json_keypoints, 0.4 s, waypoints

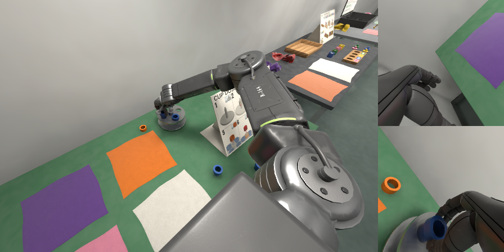R 631 -308 947, 6 -16 -99, 99 11 4, 32, tips 12 16 104, 20 61 105, 5 60 105, -9 36 47, -18 35 43. L 369 433 1000, 0 0 -100, -100 0 0, 81, tips 13 10 103, 18 -89 104, 3 -90 105, -11 -90 102, -24 -88 86. Base. Head -40 48. Camera 114 -50 1467, 51 -43 -74, -64 -77 0
{"right": {"points": [623.7, -289.0, 1065.7, 605.0, -310.9, 946.4, 656.4, -305.3, 948.5], "thumb": [11.8, 15.9, 104.3], "index": [19.7, 60.9, 105.4], "middle": [4.5, 59.5, 104.9], "ring": [-8.9, 35.9, 46.9], "little": [-18.4, 35.0, 42.6]}, "left": {"points": [369.1, 432.7, 1120.0, 318.6, 432.5, 1000.1, 419.2, 432.5, 999.9], "thumb": [12.6, 10.3, 103.3], "index": [17.7, -89.0, 104.3], "middle": [3.4, -89.5, 105.2], "ring": [-10.6, -90.1, 102.1], "little": [-23.7, -87.9, 85.7]}, "base": [0.0, 0.0, 0.000], "head": [-0.696, 0.839]}

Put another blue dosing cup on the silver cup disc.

{"right": {"points": [623.9, -289.1, 1057.4, 612.6, -310.2, 938.4, 649.2, -306.2, 939.9], "thumb": [14.8, 38.9, 98.3], "index": [18.7, 46.9, 101.4], "middle": [4.5, 48.7, 101.1], "ring": [-8.6, 35.8, 47.1], "little": [-17.8, 34.2, 43.1]}, "left": {"points": [369.1, 432.5, 1120.0, 318.6, 432.4, 1000.1, 419.2, 432.4, 1000.0]}, "base": [0.0, -0.2, 0.000]}
